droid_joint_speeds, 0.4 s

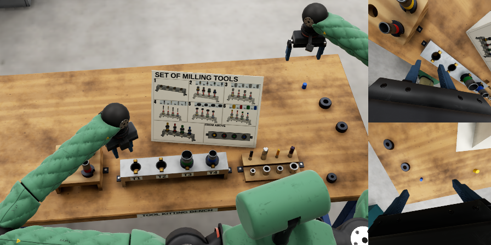R joints 101 44 -89 90 -82 98 -133, 851 -250 1062, 0 0 -100, 0 100 0, 110. L joints 121 87 -108 135 -80 98 73, 496 440 1002, 0 -1 -100, 43 -90 1, 43. Torso joints 567. Base. Camera -387 272 2426, 57 -3 -82, -5 -100 0

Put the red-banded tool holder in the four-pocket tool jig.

[0.00, 0.00, 0.00, 0.00, 0.00, 0.00, 0.00, 0.00, -0.09, 0.32, 0.15, -0.23, -0.13, 0.18, -0.48, 0.61, 0.001, 0.000, 0.000, 0.000]
